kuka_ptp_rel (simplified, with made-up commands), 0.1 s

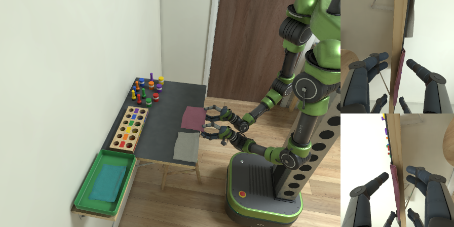R joints -41 -17 78 -149 -79 -36, 461 -84 -11, 100 0 0, 0 0 -100, 38, tips 0 -27 146, 12 28 147, -12 27 147. L joints -45 -15 76 -147 -81 -39, 460 63 -11, 100 0 0, 0 0 100, 39, tips 0 29 145, 12 -27 147, -12 -28 146. Torso joints 506. Base. Camera 462 1057 1045, 14 -71 -69, -98 -19 0

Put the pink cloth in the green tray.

R: PTP_REL {A1 -0.03, A2 -0.04, A3 0.21, A4 0.04, A5 0.14, A6 -0.11}
R: GRIP(29.2)
R: SET_thumb({thumb_x 0.0, thumb_y 1.6, thumb_z 0.0})
R: SET_index({index_x 0.0, index_y -1.5, index_z 0.0})
R: SET_middle({middle_x 0.0, middle_y -1.6, middle_z 0.0})
L: PTP_REL {A1 0.03, A2 -0.16, A3 0.49, A4 0.02, A5 0.29, A6 -0.17}
L: GRIP(31.7)
L: SET_thumb({thumb_x 0.0, thumb_y -1.3, thumb_z 0.0})
L: SET_index({index_x 0.0, index_y 1.6, index_z 0.0})
L: SET_middle({middle_x 0.0, middle_y 1.1, middle_z 0.0})
